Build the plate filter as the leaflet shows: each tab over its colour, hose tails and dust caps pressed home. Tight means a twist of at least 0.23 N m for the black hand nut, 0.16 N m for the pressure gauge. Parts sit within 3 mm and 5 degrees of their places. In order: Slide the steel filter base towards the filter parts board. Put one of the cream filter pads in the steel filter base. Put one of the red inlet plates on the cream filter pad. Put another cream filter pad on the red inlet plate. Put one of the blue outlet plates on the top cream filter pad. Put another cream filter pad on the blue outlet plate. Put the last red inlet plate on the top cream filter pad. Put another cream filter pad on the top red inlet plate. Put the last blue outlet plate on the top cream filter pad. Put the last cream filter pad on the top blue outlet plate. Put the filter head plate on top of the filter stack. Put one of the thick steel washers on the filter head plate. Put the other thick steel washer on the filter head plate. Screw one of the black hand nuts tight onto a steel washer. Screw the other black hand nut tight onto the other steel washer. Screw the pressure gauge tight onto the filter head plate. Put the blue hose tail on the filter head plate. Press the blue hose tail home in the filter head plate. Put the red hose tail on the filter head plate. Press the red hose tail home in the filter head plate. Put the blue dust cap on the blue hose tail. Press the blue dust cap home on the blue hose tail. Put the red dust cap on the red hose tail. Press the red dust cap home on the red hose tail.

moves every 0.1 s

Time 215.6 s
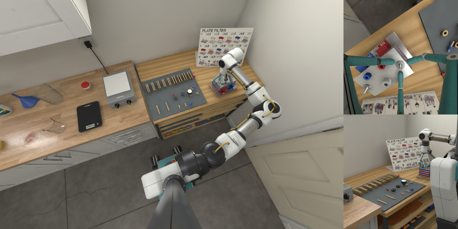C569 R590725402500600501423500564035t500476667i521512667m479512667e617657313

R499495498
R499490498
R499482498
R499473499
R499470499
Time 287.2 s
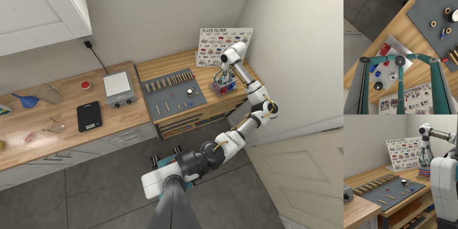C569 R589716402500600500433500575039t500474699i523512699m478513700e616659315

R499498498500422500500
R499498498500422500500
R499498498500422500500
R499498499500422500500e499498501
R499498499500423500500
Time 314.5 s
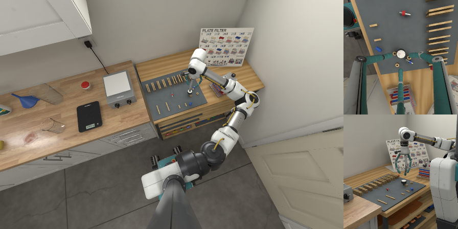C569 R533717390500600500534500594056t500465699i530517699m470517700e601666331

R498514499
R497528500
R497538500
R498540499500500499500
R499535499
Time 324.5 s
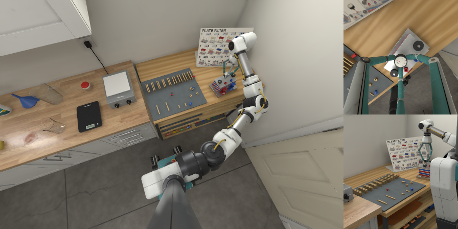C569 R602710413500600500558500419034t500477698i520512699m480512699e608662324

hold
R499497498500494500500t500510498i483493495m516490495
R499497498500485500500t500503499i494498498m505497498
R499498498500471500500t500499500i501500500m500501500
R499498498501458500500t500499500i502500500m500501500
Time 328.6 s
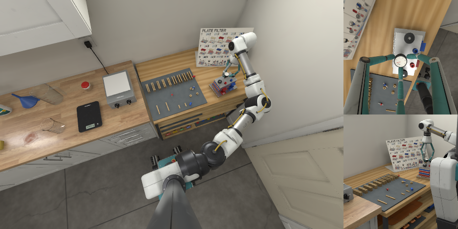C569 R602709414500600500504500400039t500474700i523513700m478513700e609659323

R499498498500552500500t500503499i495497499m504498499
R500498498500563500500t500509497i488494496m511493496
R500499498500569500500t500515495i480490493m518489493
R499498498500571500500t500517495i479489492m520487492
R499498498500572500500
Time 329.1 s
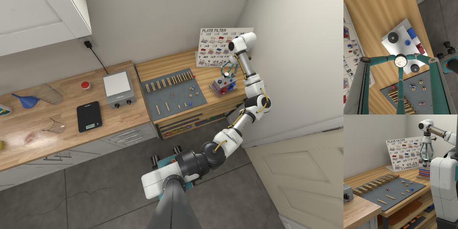C569 R602710414500600500432500427034t500477699i520512699m480512699e609659323

R499498498500573500500e497501503
R499498498500573500500
R499498498500573500500
R499498498500573500500
R499498498500573500500
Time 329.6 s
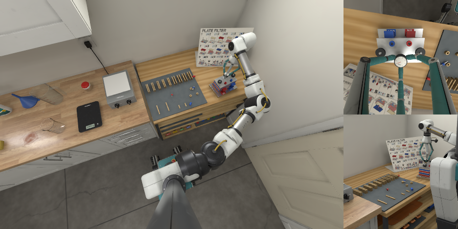C569 R602710414500600500401500514034t500477699i520512699m480512699e609659323

R499498498500573500500e497501503
R499498498500573500500
R499498498500573500500
R499498498500573500500
R499498498500573500500
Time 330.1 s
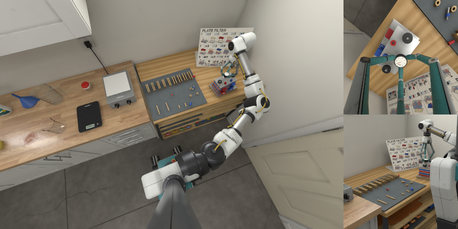C569 R602710413500600500456500590034t500477699i520512699m480512699e609660323

R499498498500573500500
R499498498500573500500e497501503
R499498498500573500500
R499498498500573500500
R499498498500573500500
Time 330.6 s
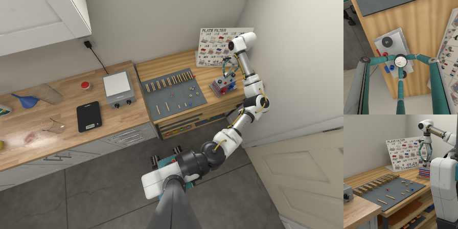C569 R602710413500600500549500587034t500477699i520512699m480512699e608660324

R499498498500573500500
R499498498500573500500
R499498498500572500500e498500501
R499498498500572500500
R499498498501573500500
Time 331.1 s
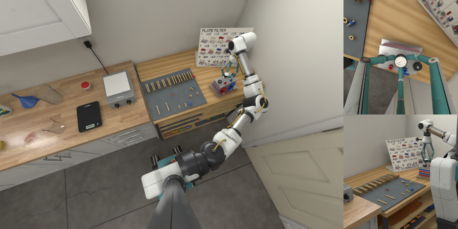C569 R602710414500600499600500509034t500477699i520512699m480512699e608661324

R499498498501573500500
R499498498500573500500
R499498498500569500500
R499498498500551500500
R499498498500531500500
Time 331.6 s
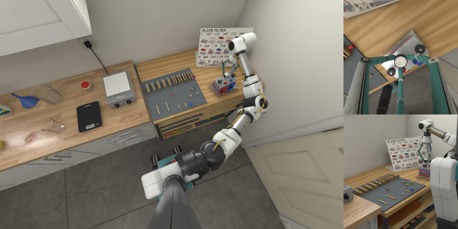C569 R602710414499600500567500426034t500477699i520512699m480512699e608662324

hold
hold
hold
hold
R499498498500493500500t500511497i484492495m515490495
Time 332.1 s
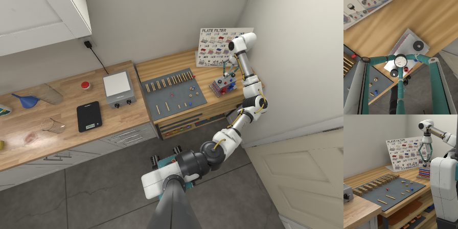C569 R602710414499600500558500418034t500477699i520512699m480512699e608663324

R499498498500485500500t500504499i495497499m505496499
R499498498500471500500t500499500i501500500m500501500
R499498498501458500500t500499500i502500500m500501500
R499498498501444500500t500499500i502500500m499502500e500496501
R499498498501433500500t500498500i502501500m498502500
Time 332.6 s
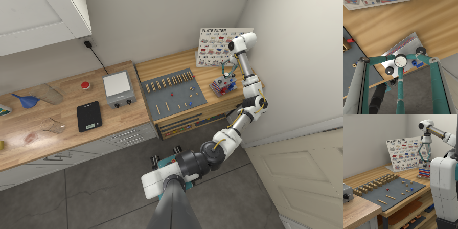C569 R602710414499600500585501447038t500475699i522513699m478512700e608662324

R499498498500427500500t500496500i503501500m497503500
R499498498500424500500i503501500m497502500
R499498498500423500500i502501500m497501500
R499498498500423500500i501501500
R500498498500423500500
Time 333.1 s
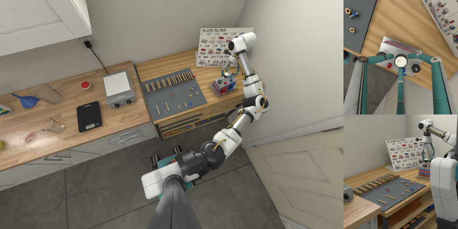C569 R602710413500600500591501542047t500471699i526515699m474515700e608661324

R499499498500423500500t500499501e499497500
R499499498500423500500
R499498498500422500500
R499498498500422500500
R499498499500422500500
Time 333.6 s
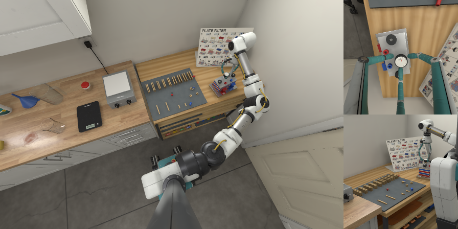C569 R602710413500600499511501599048t500470700i526515699m474515700e608660324

R499499499500423500500
R499498498500423500500
R499498498500423500500e499498501
R499498498500422500500
R500498498500422500500
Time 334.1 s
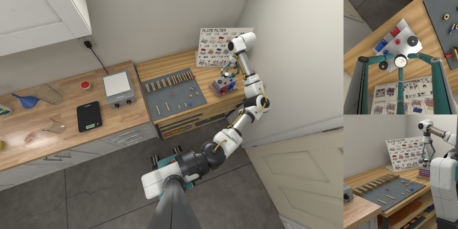C569 R602710413500600500420501560048t500470700i526515699m474515700e609660324

R499498499500423500500
R499499499500423500500
R499499498500423500500
R499499498500422500500e500497499
R499498498500422500500
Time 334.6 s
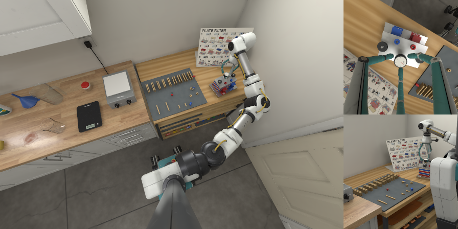C569 R602710413500600500407500462048t500470700i526515699m474515700e609659323

R499498498500423500500
R499498498500423500500
R500498498500423500500
R500498498500426500500
R499498498500445500500
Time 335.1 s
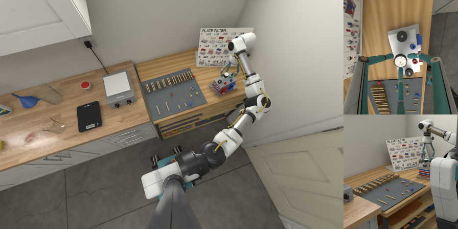C569 R602710414500600500484500401048t500470700i526515699m474515700e609659323

hold
hold
hold
hold
hold
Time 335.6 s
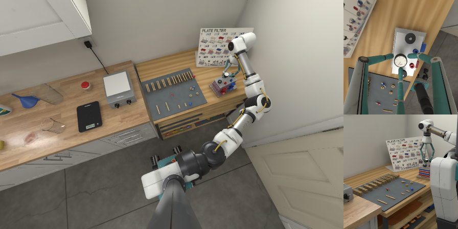C569 R602710414500600500512500401048t500470700i526515699m474515700e609659323

R500498498500502500500t500504500i498499500m503499500
R500498498500507500500t500506500i496498500m505497500
R500498498500522500500t500506500i496498500
R499499498500537500500t500505500i496498500m505497500
R499499498500553500500t500503499i499499500m502499499e498499502
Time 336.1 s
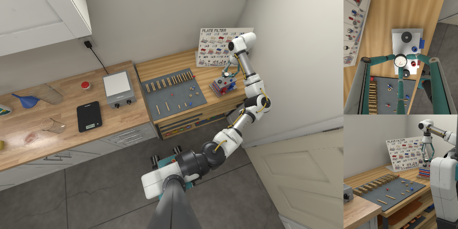C569 R602710414500600500488500401037t500475700i522513700m479512700e609659323

R499499498500563500500t500508497i492495497m509495497
R499498498500569500500t500514495i484491494m516490494
R500498498501571500500t500518495i479489493m520487493
R499498498500572500500t500517495
R499498498500573500500
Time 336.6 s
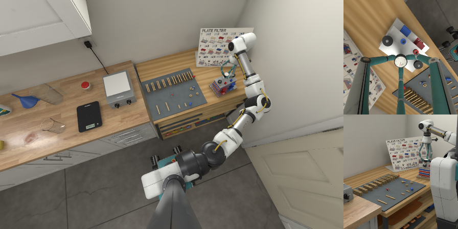C569 R602710414500600500414500449033t500477699i520512699m480512699e609659323

R499498498500573500500i481489493
R499498498500573500500m519487493e497501504
R499497498500573500500
R499497498500573500500
R499498498500573500500
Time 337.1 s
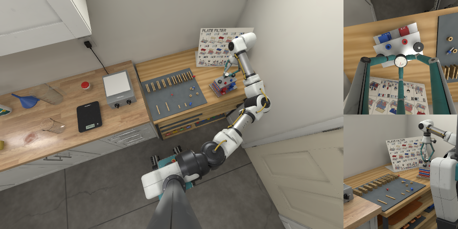C569 R602710413500600500409500542033t500477699i520512699m480512699e609659323

R499498498500573500500
R499498498500573500500e497501503
R499498498500573500500
R499497498500573500500
R499498498500573500500
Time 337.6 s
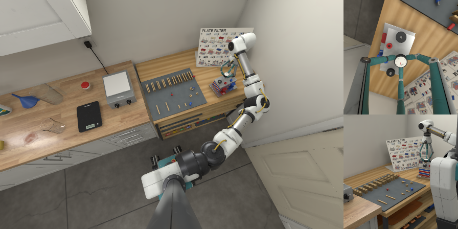C569 R602710414500600500483500599033t500477699i520512699m480512699e609660323

R499498498500573500500
R499498498500573500500
R499497498500573500500e497501503
R499498498500573500500m519486492
R499497498500573500500
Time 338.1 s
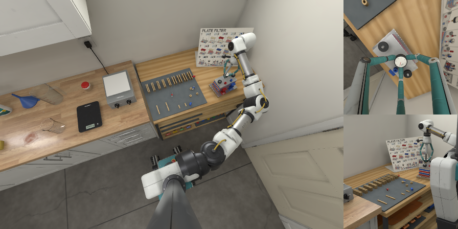C569 R602710414500600500572500569033t500477699i520512699m480512699e608661324

R499498498500573500500
R499498498500573500500
R499498498500572500500e498501501
R499497498500572500500
R499497498500573500500
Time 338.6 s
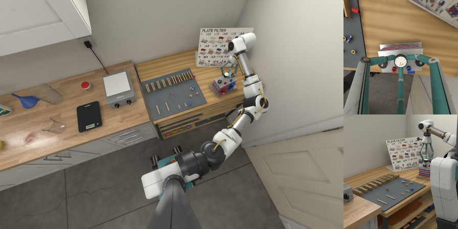C569 R602710414500600500598500480033t500477699i520512699m481512699e608661324

R499498498500573500500
R499498498500570500500
R499498498500551500500
R499497498500530500500m518486493
hold
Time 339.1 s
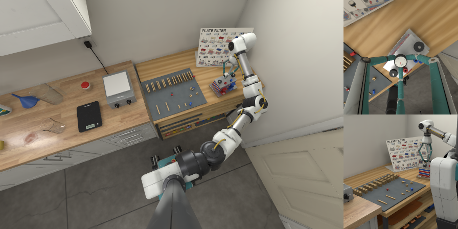C569 R602710413500600500560500420033t500477699i520512699m480512699e608662324

hold
hold
hold
R499498498501494500500t500512497i485492495m514489495
R499498498501485500500t500504499i495497499m505496499
R499497498500471500500t500499500i501500500m500501500
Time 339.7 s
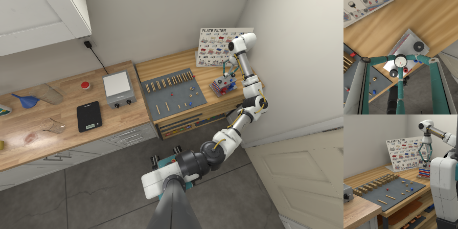C569 R602710414500600500563500422034t500476699i520513699m479511699e608662324

R498498498500458500500t500499500i502500500m500501500
R498498498500443500500t500499500i502500500m499501500e498498502
R499498498500431500500t500498500i502500500m499501500
R500498498500423500500t500496500i503501500m497502500
R500498498500419500500
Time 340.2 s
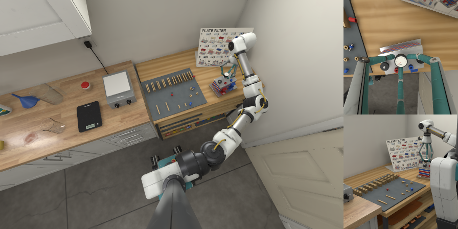C569 R602710414500600500597500474040t500474699i523513699m478513699e608662324

R499499498500418500500m497502500e499496501
R499498498500417500500t500499500i501501500
R499498498500417500500t500499500
R499498498500417500500i501500500
R499499498500417500500
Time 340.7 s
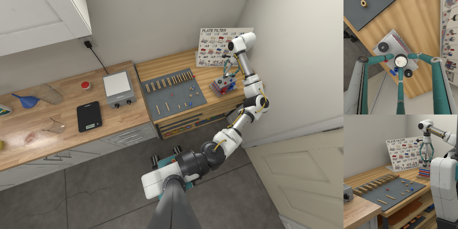C569 R602710414500600499559500581047t500470699i526515699m474515700e608660324

R499499498500417500500
R499499498500417500500
R499498499500418500500
R499498499500418500500e499496501
R499498498500418500500
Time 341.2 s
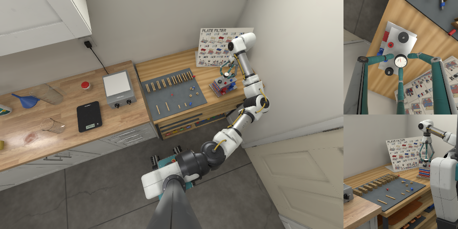C569 R602710414500600500455500589047t500470699i526515699m474515700e609660324

R499498498500417500500
R499498498500417500500
R499498498500417500500
R499499498500417500500
R499499498500417500500
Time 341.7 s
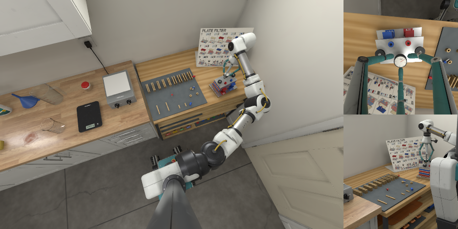C569 R602710414500600500400500500047t500470699i526515699m474515700e609659323

R499498498500417500500
R499498498500417500500e499496501
R499498498500421500500
R500498498500442500500
R500498498501466500500
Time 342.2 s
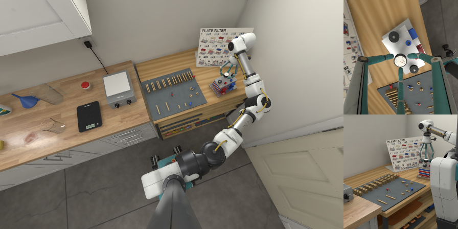C569 R602710414500600500451500413047t500470699i526515699m474515700e609658323

hold
hold
hold
hold
R499499499500503500500t500502500i498499500m502499500
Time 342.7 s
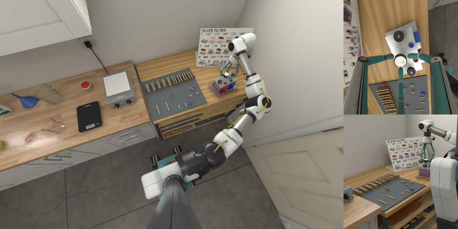C569 R602710413500600500462500407047t500470699i526515699m474515700e610658323

R499498499500508500500t500504500i496498500m504497500
R499498499500522500500t500504500m504497500
R499498498500537500500t500504500i496498500m504498500
R499499498500553500500t500504500i496498500m504498500
R499499498500565500500t500500501i500500501m501500500
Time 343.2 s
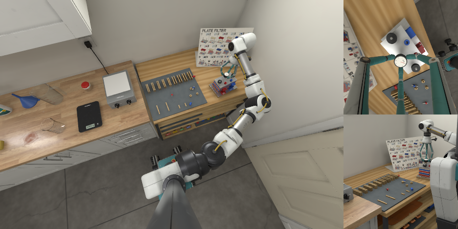C569 R602710414500600500429500430037t500475700i521512699m479513700e609659323

R499499498500571500500t500506498i493496498m508495497
R499498498500574500500t500512496i485492495m515490494
R499498498500575500500t500514496i482491494m517488494e497500504
R499498498500576500500t500511497i486493496m513490496
R499498498500576500500i487493496
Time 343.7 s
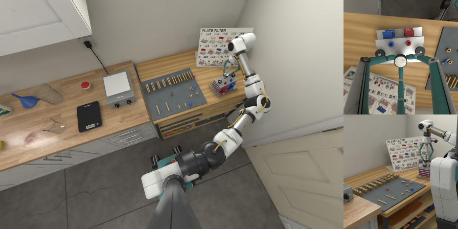C569 R602710414500600500402500521034t500476699i520512699m480512699e609659323

R499498498500575500500
R499498498500565500500i486493495m514489495
R499498498500554500500
R499498498500544500500t500512497i486492495m515489495
R499498498500540500500
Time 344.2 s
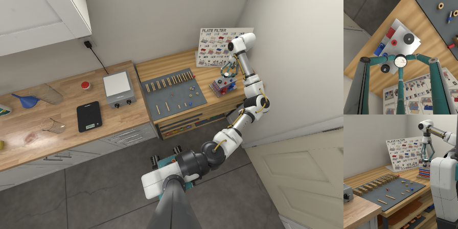C569 R602710414500600500446500584034t500476699i520512699m480512699e609660323

R499498498500538500500i485491495m516488494
R499498498500538500500
R499498498500537500500t500513496m517488494e498499501
R499498498500537500500i484490494
R499497497500537500500m517487494
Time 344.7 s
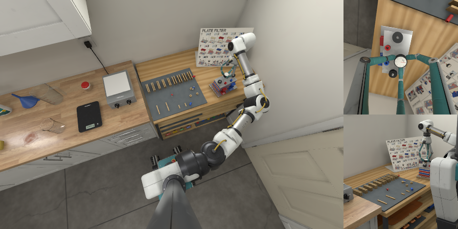C569 R602710414500600500493500600034t500476699i520512699m480512699e608660324

R499498498500538500500t500513496i483490494m518487493
R499497498500538500500t500514496m518486493
R499497498500537500500t500515496i481489493m519485493
R499497497500537500500
R499498497500537500500
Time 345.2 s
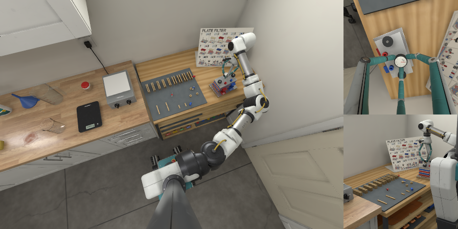C569 R602710413500600499542501591034t500476699i522510699m482514699e608661324

R499498497500538500500i479492493m517483493
R499498498500537500500i478494493m515481493
R499498498500531500500t500514496i476496493m514478493
R499498497500523500500i476497493m513476493
R499498497500517500500i477497493m512475492
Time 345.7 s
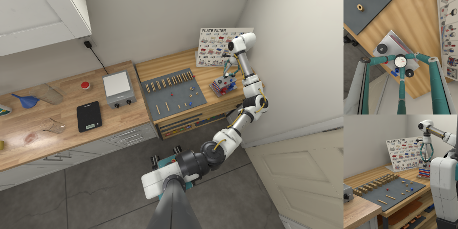C569 R602710413500600499575501566034t500477699i521509699m483516699e608661324

R499498498500496500500i477498493m512474492
hold
Ri477499493m511474492
Rt500515496i479497494
Ri481495494
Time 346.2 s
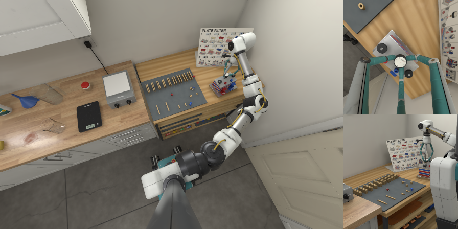C569 R602710414500600499571501570033t500476699i518513698m481514699e608661324

Rt500510497i488496497m511488496
Rt500502499i497499499m503496499
Rt500499500i501500500m500501500
Rt500498500i501500500m499500500
Rt500498500i501501500m498500500
Rt500498500i501501500m498500500
Rt500493500i507504500m493502500
Rt500492500i509504500m492503500
Rt500494501m493502500
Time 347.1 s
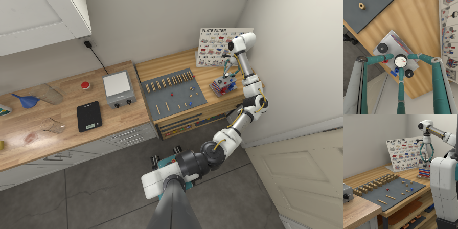C569 R602710414500600499571501571051t500467699i526517699m473518699e608661324

Ri504501501m497500500
R499497498
R499493498
R496486497i500499500
R489476496500498500500
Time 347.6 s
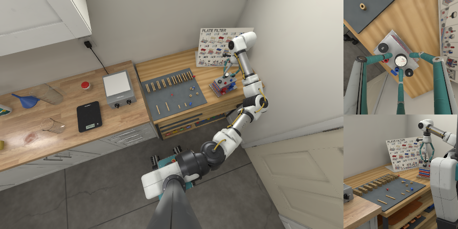C569 R602708413500600499571501571057t500465700i531518700m470518699e608661324

R478470494501495500500
R461472490501490500500
R446480487500487500500m499500500
R433493484500484500500
R425504483500483500500e494507505
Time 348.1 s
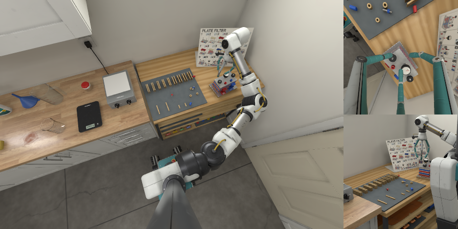C569 R585701410500600500560500580058t500465700i531518700m469518699e606660326

R421512481500483500500e493508506
R421517480500483500500e490508509
R423523481500484501500
R426530482500485501500
R434538484500488501500
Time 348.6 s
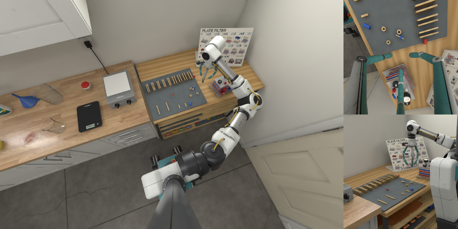C569 R555710404501600501541499591058t500465700i531518700m469518699e603664329

R444541486500490501500
R459537489
R472528492500496501500
R485516495
R493507496500499500500
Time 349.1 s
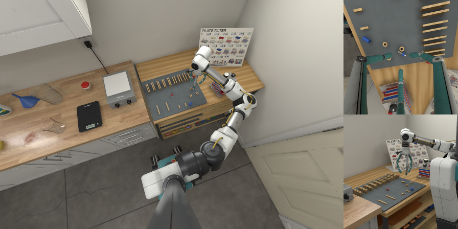C569 R542722401500600500534500594058t500465700i531518700m469518699e599670331

hold
hold
R499499499
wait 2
Rt500483500i487492500m513492500
hold
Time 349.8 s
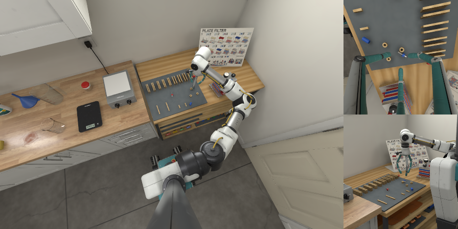C569 R542722401500600500534500594054t500455700i524513700m476514700e599670331

hold
hold
Ri499500500
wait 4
R499506499500503500500
R499515500500506500500
R499528501500508500500
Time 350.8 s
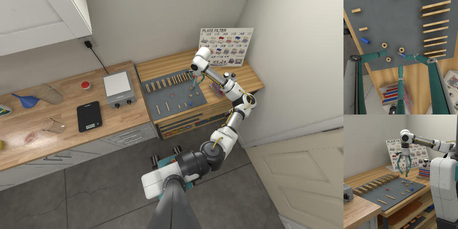C569 R542724401500600500536500593049t500448700i518510700m482510699e599671331

R499537502500508500500
R499539501500506500500
R499535500500504500500
R499525499
R499516499
